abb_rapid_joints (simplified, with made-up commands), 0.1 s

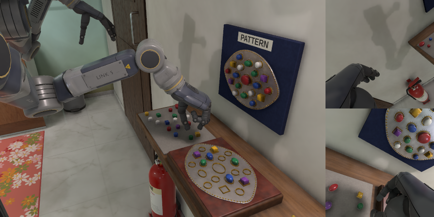R joints -73 56 77 102 -57 -71 0, 508 -100 59, -2 0 -100, 95 -32 -2, 9, tips 15 30 125, 15 64 125, 7 44 74, -10 40 66, -21 39 60. L joints -89 -66 137 129 80 -107 21, 333 341 232, 0 0 -100, -100 0 0, 96, tips 15 12 123, 21 -106 124, 4 -106 125, -13 -107 122, -28 -104 102. Torso joints 568. Base. Camera 227 -611 424, 31 83 -47, 93 -37 -4
T_ROB_R: MoveAbsJ [-73.4,55.5,76.7,101.5,-57.1,-71.1,-0.3], v10, fine, tool0;
T_ROB_R: g_MoveTo 9.2;
T_ROB_R: Set_thumb [15.4,29.7,124.6];
T_ROB_R: Set_index [15.0,64.1,125.4];
T_ROB_R: Set_middle [6.7,43.7,74.1];
T_ROB_R: Set_ring [-10.1,40.3,65.8];
T_ROB_R: Set_little [-21.2,39.1,59.9];
T_ROB_L: MoveAbsJ [-89.0,-66.3,137.0,129.2,80.2,-107.0,20.9], v10, fine, tool0;
T_ROB_L: g_MoveTo 96.0;
T_ROB_L: Set_thumb [15.0,12.0,123.1];
T_ROB_L: Set_index [21.1,-105.7,124.2];
T_ROB_L: Set_middle [4.0,-106.2,125.3];
T_ROB_L: Set_ring [-12.5,-106.9,121.5];
T_ROB_L: Set_little [-28.1,-104.4,102.2];
Set_torso [568.4];
Set_base [0.0,0.0,0.0];

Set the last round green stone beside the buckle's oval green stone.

T_ROB_R: MoveAbsJ [-76.1,54.1,77.3,97.5,-61.3,-68.2,10.6], v200, fine, tool0;
T_ROB_R: g_MoveTo 9.4;
T_ROB_R: Set_thumb [14.9,30.1,124.6];
T_ROB_R: Set_index [14.9,63.9,125.4];
T_ROB_R: Set_middle [6.6,43.7,74.1];
T_ROB_R: Set_ring [-10.1,40.4,65.9];
T_ROB_R: Set_little [-21.0,39.5,59.2];
T_ROB_L: MoveAbsJ [-89.0,-66.3,136.9,129.3,80.1,-107.0,21.0], v10, fine, tool0;
Set_base [0.0,-0.2,0.0];
